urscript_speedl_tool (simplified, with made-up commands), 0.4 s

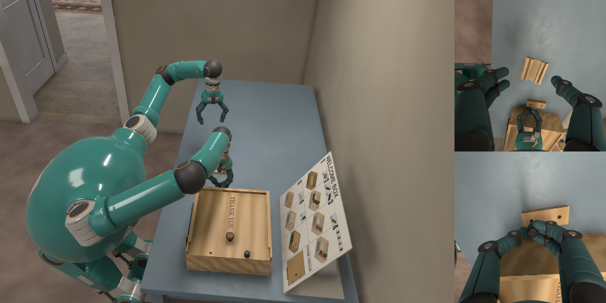R 9 1018 1042, 0 100 -1, 100 0 -7, 5, tips 0 -10 143, 12 12 145, -12 11 145. L -33 881 1290, -1 100 0, 99 1 13, 69, tips 0 44 146, 12 -42 147, -12 -42 147. Base. Camera 1090, 2 63 77, 100 -4 0

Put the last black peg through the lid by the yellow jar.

right: speedl(in_tool([0.000, -0.001, -0.083, 0.00, 0.00, 0.00]), a=5)
right: rq_move(255)
right: set_thumb([0.000, 0.000, 0.000])
right: set_index([0.000, 0.000, 0.000])
right: set_middle([0.000, 0.000, 0.000])
left: speedl(in_tool([0.000, 0.000, 0.000, 0.00, 0.00, 0.00]), a=5)
left: rq_move(115)
left: set_thumb([0.000, 0.000, 0.000])
left: set_index([0.000, 0.000, 0.000])
left: set_middle([0.000, 0.000, 0.000])
set_base([0.000, 0.000, 0.000])
